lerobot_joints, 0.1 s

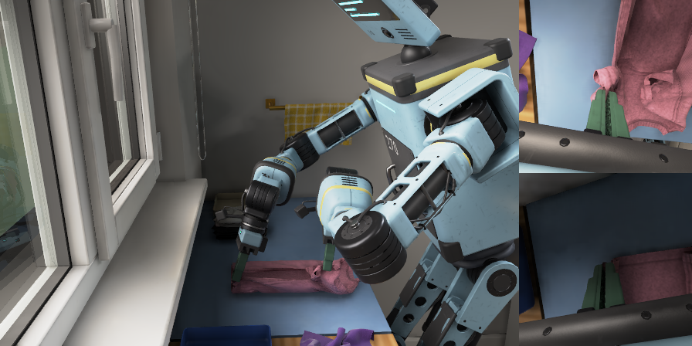R joints 79 2 -84 74 44 -67 72, 524 102 813, 34 25 -91, 9 -97 -23, 3. L joints 75 37 -88 135 -130 99 -93, 301 129 851, 14 4 -99, -13 -99 -6, 3. Torso joints 464. Base. Camera 474 1174 1416, -1 -95 -30, -100 2 -3
{"right_j1.pos": 78.8, "right_j2.pos": 1.7, "right_j3.pos": -83.7, "right_j4.pos": 74.1, "right_j5.pos": 44.1, "right_j6.pos": -66.5, "right_j7.pos": 72.4, "right_grip.pos": 3, "left_j1.pos": 74.9, "left_j2.pos": 37.0, "left_j3.pos": -88.1, "left_j4.pos": 134.7, "left_j5.pos": -130.5, "left_j6.pos": 98.8, "left_j7.pos": -93.0, "left_grip.pos": 3, "t1.pos": 463.8, "forward.pos": 0.0, "left.pos": 0.0, "turn_left.pos": 0.0}

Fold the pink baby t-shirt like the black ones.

{"right_j1.pos": 78.3, "right_j2.pos": 5.2, "right_j3.pos": -82.2, "right_j4.pos": 76.5, "right_j5.pos": 47.2, "right_j6.pos": -64.3, "right_j7.pos": 69.2, "right_grip.pos": 0, "left_j1.pos": 78.2, "left_j2.pos": 29.2, "left_j3.pos": -90.4, "left_j4.pos": 131.0, "left_j5.pos": -127.0, "left_j6.pos": 103.2, "left_j7.pos": -81.1, "left_grip.pos": 0, "t1.pos": 463.7, "forward.pos": 0.0, "left.pos": 0.0, "turn_left.pos": 0.0}
